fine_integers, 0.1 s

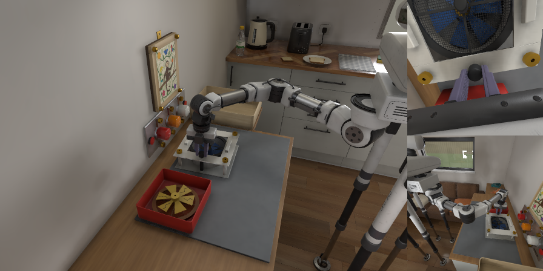R 796 103 111, 1 0 -100, -100 -9 -1, 25. Base. Camera 487 916 798, 29 -77 -57, -94 -34 0
79646,10342,11084,-23112,21208,-107,2482,0,0,0

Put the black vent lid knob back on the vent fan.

79646,10343,10684,-23116,21211,-116,0,-11,-8,0
